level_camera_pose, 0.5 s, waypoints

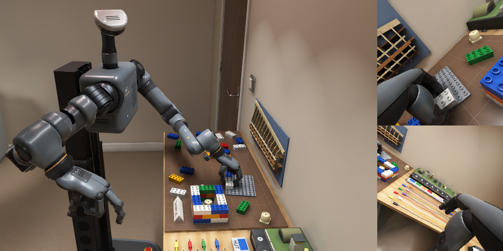R -215 503 618, 0 100 0, 100 0 -8, 96, tips 17 -13 122, 29 106 123, 6 107 125, -13 40 67. L 193 786 1188, 1 100 -1, -99 1 13, 28, tips 17 -24 124, 26 -70 125, 6 -69 125, -13 -42 58. Base. Camera 825, 1 40 92, 100 -2 0
R446626404500600500600500492096t500500500i500500500m500500500r500500500 L548696547501600499401501513028t500500500i500500500m500500500r500500500 B500500500

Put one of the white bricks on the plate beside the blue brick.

L548692547501600499401501513040t500507500i500493500m500492500r500501503
